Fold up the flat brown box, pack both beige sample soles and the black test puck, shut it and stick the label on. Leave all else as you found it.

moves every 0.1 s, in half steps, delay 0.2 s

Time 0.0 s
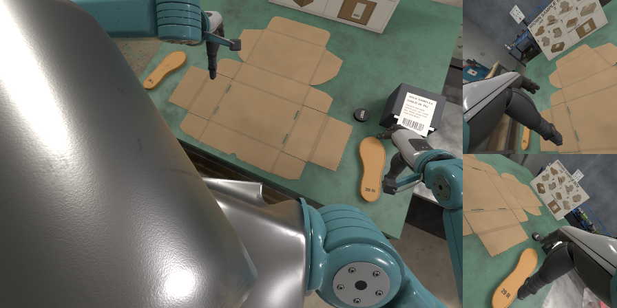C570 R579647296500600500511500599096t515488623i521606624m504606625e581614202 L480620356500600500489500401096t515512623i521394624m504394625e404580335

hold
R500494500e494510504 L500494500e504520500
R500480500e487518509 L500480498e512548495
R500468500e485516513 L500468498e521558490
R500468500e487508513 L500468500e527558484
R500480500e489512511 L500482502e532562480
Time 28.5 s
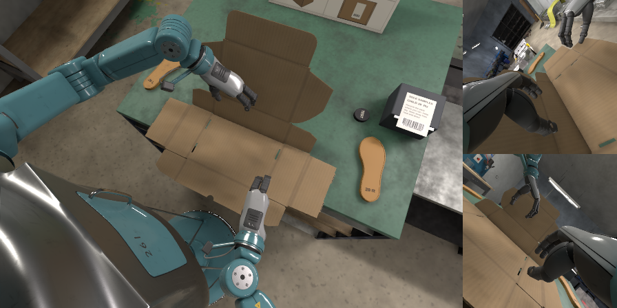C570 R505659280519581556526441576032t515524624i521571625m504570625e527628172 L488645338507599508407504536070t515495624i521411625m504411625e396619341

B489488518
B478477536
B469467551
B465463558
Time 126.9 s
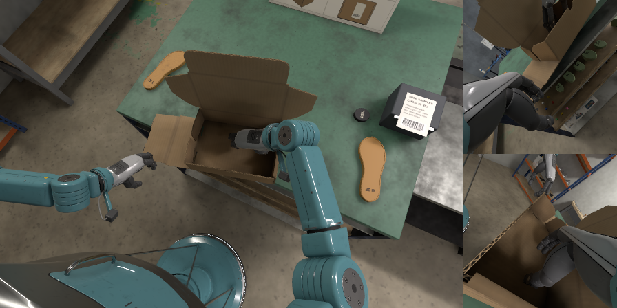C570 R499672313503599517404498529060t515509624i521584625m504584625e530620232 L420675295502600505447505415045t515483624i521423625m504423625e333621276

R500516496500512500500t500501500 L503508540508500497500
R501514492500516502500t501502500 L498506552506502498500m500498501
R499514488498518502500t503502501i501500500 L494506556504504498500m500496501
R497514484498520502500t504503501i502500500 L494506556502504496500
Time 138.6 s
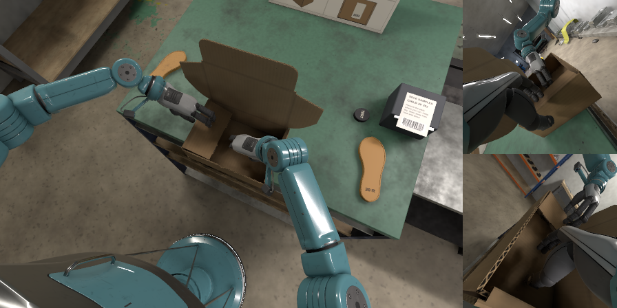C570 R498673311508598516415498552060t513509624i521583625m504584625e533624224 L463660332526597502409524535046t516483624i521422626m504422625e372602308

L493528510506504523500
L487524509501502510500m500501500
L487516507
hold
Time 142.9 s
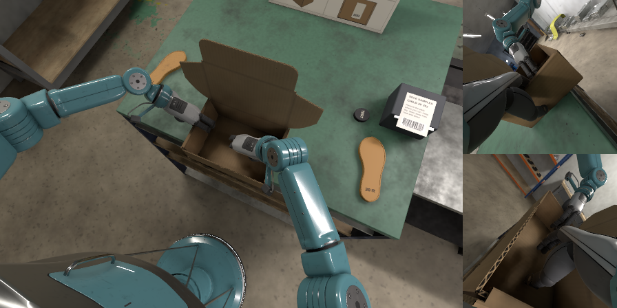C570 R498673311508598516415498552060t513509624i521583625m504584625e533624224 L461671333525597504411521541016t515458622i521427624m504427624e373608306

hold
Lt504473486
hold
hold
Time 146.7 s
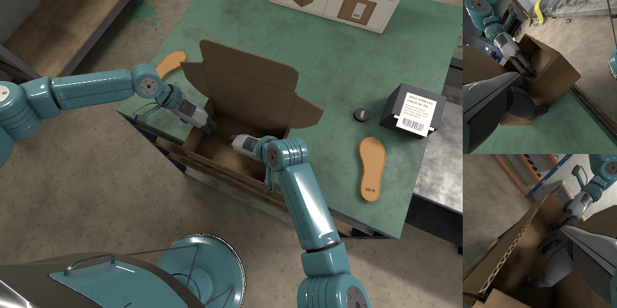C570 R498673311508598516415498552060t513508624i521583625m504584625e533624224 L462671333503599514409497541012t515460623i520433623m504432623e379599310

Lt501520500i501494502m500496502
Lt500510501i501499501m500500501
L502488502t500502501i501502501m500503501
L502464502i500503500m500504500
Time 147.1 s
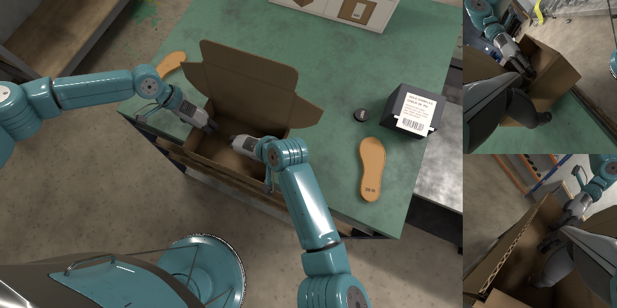C570 R498673311508598516415498552060t513508624i521583625m504584625e533624224 L462671332503599514409497541038t516479624i521425625m504426625e380599310

L500440504i500504500
L500422504m500502500
L498428504494500498500e485464507
L492450505483502491500e486486503
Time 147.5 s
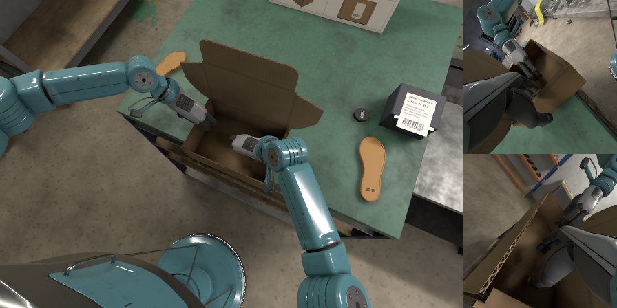C570 R498673311508598516415498552060t513508624i521583625m504584625e533624224 L462659333503599514409497541033t516477624i521429625m504429625e377594311

L481472509473502486500
L471484510469502482500
L475492510475502484500
L487498507
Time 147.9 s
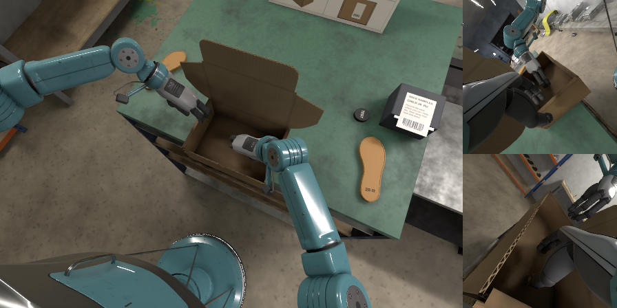C570 R498673311508598516415498552060t513508624i521583625m504584625e533624224 L459651333512599498410512542033t516477624i521430625m504430625e373594311

hold
hold
L502518502
L502532502498500500500
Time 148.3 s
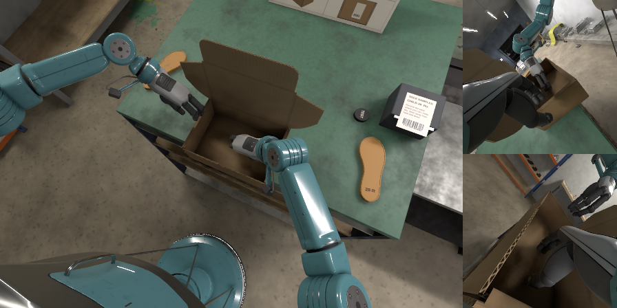C570 R498673311508598516415498552060t513508624i521583625m504584625e533624224 L457650333516598493411517542033t516477624i521430625m504430625e372596310

L502534500
L502528502
L500530502
L498536502
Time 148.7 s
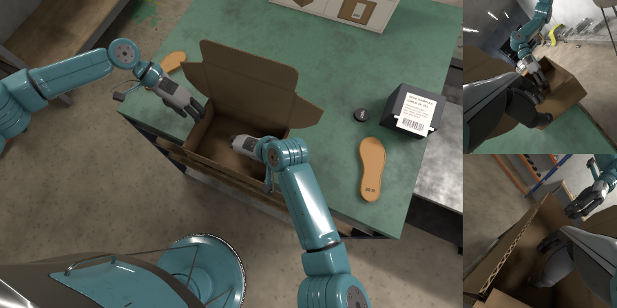C570 R498673311508598516415498552060t513509624i521583625m504584625e533624224 L457655333517598492411519541032t516477624i521430625m504431624e374598310

L496536504m499498502
Lm499497503
Li500499500m499497504
L496532504m499497505
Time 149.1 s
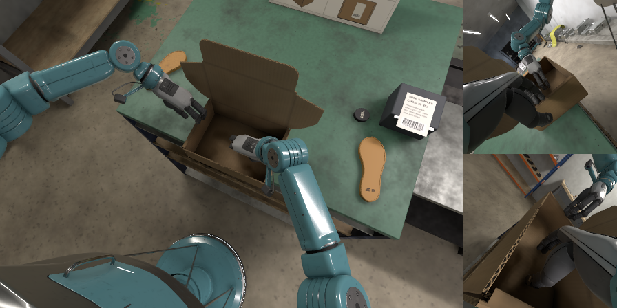C570 R498673311508598517415498552060t512509624i521583625m504584625e533624224 L458655333519598492411521542032t516477624i521430625m504431623e374599309

hold
Li500499501
L496528504m499495506
L496504504i500499501
L496476506501498508500i500499500e492472505
L498452502504490506500m499495503
L500436498506482502500i500501499m500500499
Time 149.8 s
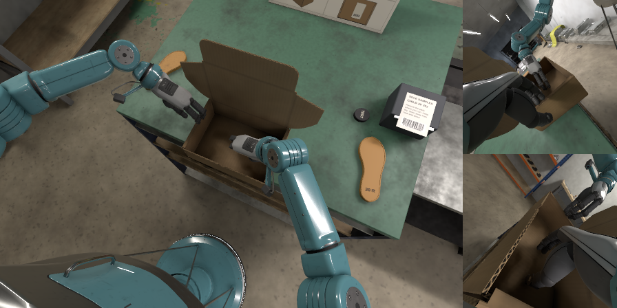C570 R498673311508598516415498552060t513508624i521583625m504584625e533624224 L457654333518598492411519541033t516477624i521429626m504429627e372597310

L498440494510474503500m501502497
L498444494512468503500m501503497
L499444490512464501500
L497444486512464501500e460442495
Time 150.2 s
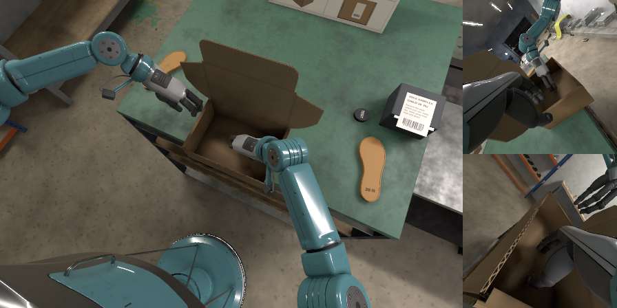C570 R498673311508598516415498552060t513508624i521583625m504584625e533624224 L457642333516599501405515529033t516477624i521430625m504428627e364588310

L499446484512464501500
L501448486512464501500
L503448490510464499500
L504446494508464497500
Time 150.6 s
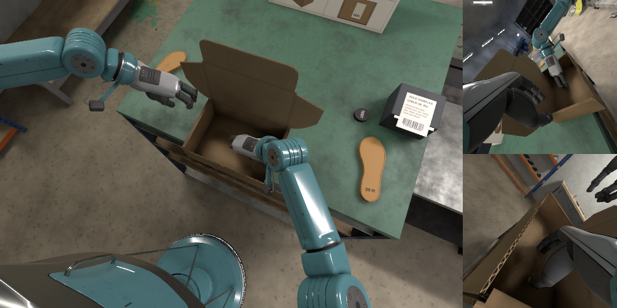C570 R498673311508598516415498552060t513508624i521583625m504584625e533624224 L456630330513598514401513504033t516477624i521430625m504429626e357577309

L508442501502464494500
L514438503499464490500
L522436506495464488500e518474503
Re500502496 L525434508495464488500e524470504
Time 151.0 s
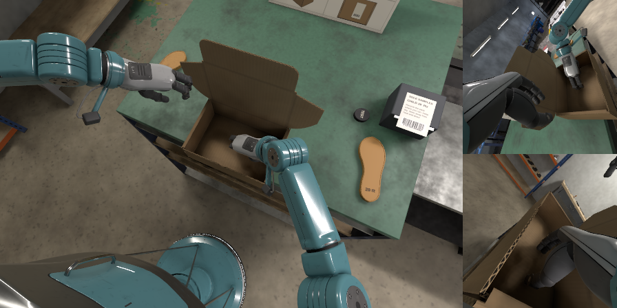C570 R498673311508598516415498552060t513508624i521583625m504584625e533624224 L457617329511597522403516479033t516477624i521430625m504429626e356572308

L531434510495464488500e532472506
L535434513497464488500e539470509
L539442515497464488500
L541446517497464488500
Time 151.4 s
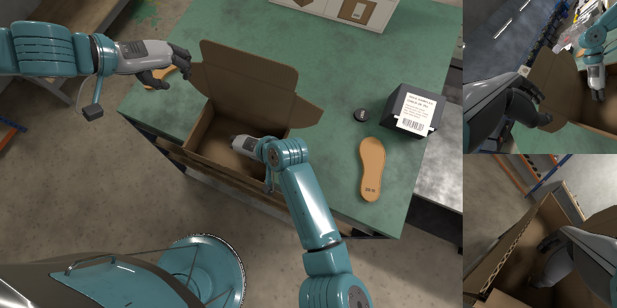C570 R498673311508598516415498552060t513508624i521583625m504584625e534623224 L462603330515596522414524455033t516477624i521430625m504429626e363565310

L541458517495464488500
L543466519495466488500
L548480526497470492500
L556490532496476494500
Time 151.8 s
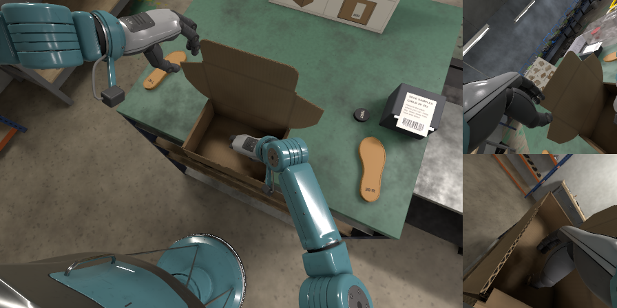C570 R498673311508598516415498552060t513508624i521583625m504584625e534623224 L471592333518596523431529433033t516477624i521430625m504429626e374561311

L563498543494486500500
L565506547494496504500e573498496
L544530533496500504500e544506497
L515554513
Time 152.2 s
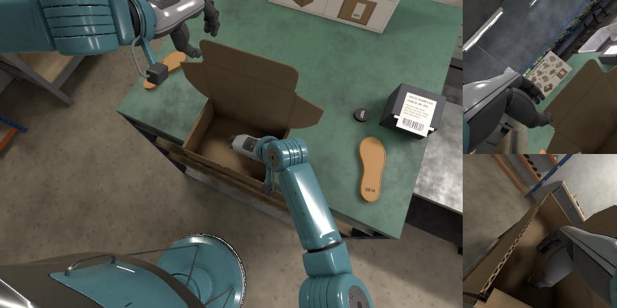C570 R498673311508598516415498552060t513508624i521583625m504584625e534623224 L482590340516596522443527423033t516477624i521430625m504429626e389560311

L500566504
L500562500
L502540500
hold
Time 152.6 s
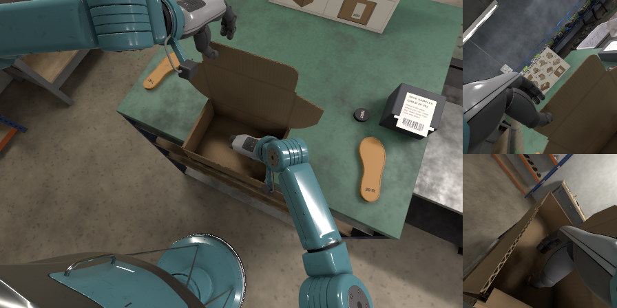C570 R498673311508598516415498552060t513508624i521583625m504584625e534623224 L486600343515597520442526422033t516477624i521430625m504429626e391565311

L500504502
hold
Lt500497500i500502501m500503500
Lt500495500i500504501m500506500
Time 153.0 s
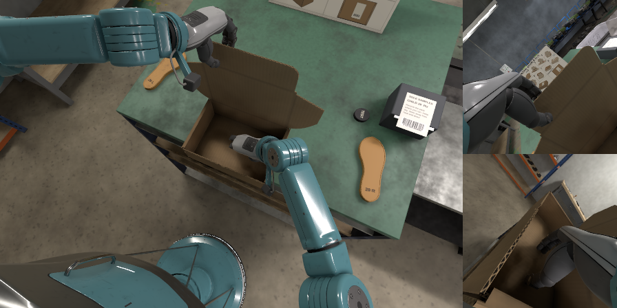C570 R498673311508598516415498552060t513508624i521583625m504584625e534623224 L486604342516597521442526423033t516477624i521430625m504429626e391566312

Li500505500
Lt499495500i500507500m500506500
Lt499496500i500507500m500506500
Lt500496500i500506500m500506500
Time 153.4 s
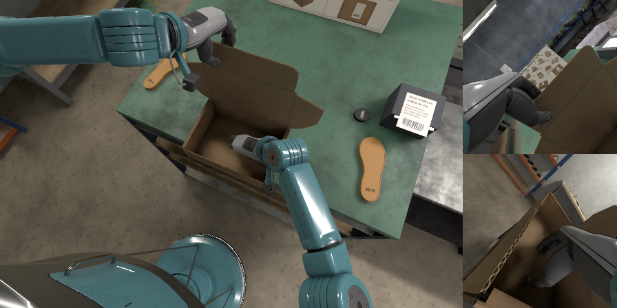C570 R498673311508598516415498552060t513508624i521583625m504584625e534623224 L486604342515597521442526423023t516473624i521434626m504435626e391566312

Lt500496500i500507500m500506500
Lt500495500i500507500m500506500
Lt500495500i500507500m500506500
Lt500495500i500506499m500506499
